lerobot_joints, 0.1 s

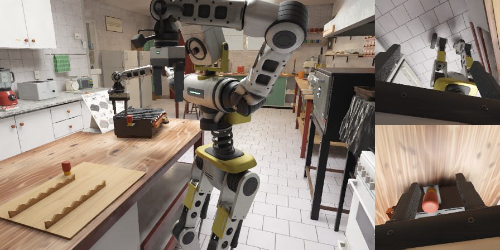R joints 52 114 -65 88 -75 80 102, 228 -633 202, 0 1 -100, 82 -58 0, 56. L joints -22 135 55 106 136 -97 49, 341 216 427, 0 0 -100, 0 -100 0, 110. Torso joints 443. Base. Camera 644 815 527, -50 -82 -27, -85 52 -1
{"right_j1.pos": 51.8, "right_j2.pos": 113.6, "right_j3.pos": -65.2, "right_j4.pos": 88.1, "right_j5.pos": -74.7, "right_j6.pos": 79.9, "right_j7.pos": 101.6, "right_grip.pos": 51, "left_j1.pos": -22.5, "left_j2.pos": 134.6, "left_j3.pos": 54.9, "left_j4.pos": 106.4, "left_j5.pos": 135.8, "left_j6.pos": -97.0, "left_j7.pos": 49.4, "left_grip.pos": 100, "t1.pos": 443.2, "forward.pos": 0.0, "left.pos": 0.0, "turn_left.pos": 0.0}

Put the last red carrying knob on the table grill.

{"right_j1.pos": 51.8, "right_j2.pos": 113.5, "right_j3.pos": -65.1, "right_j4.pos": 88.1, "right_j5.pos": -74.8, "right_j6.pos": 79.9, "right_j7.pos": 101.3, "right_grip.pos": 51, "left_j1.pos": -22.4, "left_j2.pos": 134.5, "left_j3.pos": 54.9, "left_j4.pos": 106.4, "left_j5.pos": 135.8, "left_j6.pos": -97.0, "left_j7.pos": 49.3, "left_grip.pos": 100, "t1.pos": 443.2, "forward.pos": 0.0, "left.pos": 0.0, "turn_left.pos": 3.9}
